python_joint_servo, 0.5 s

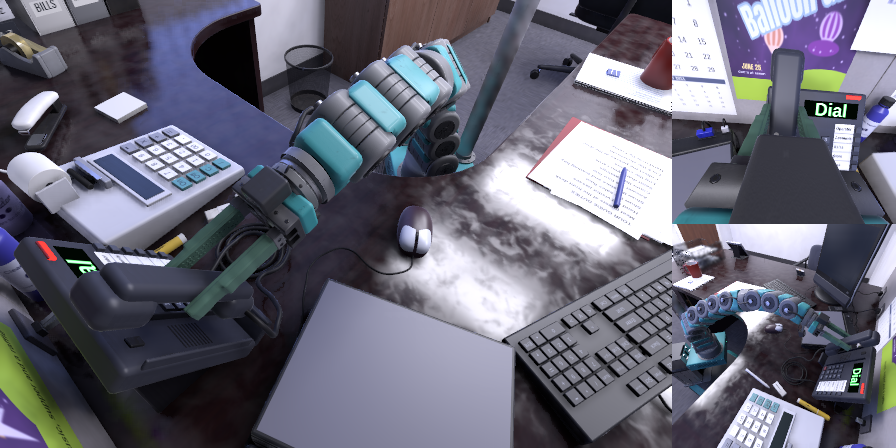R joints 75 10 -23 7 18 12 23, 713 -496 188, 67 -70 -24, -72 -70 0, 37. Torso joints 169. Camera 885 -381 500, -62 8 -78, 5 100 6
arm.servo_j([1.310, 0.168, -0.402, 0.118, 0.318, 0.204, 0.397])
arm.gripper.move(0.037)
torso.move(0.169)

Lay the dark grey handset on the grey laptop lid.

arm.servo_j([1.306, 0.163, -0.407, 0.130, 0.344, 0.192, 0.384])
arm.gripper.move(0.000)
torso.move(0.208)
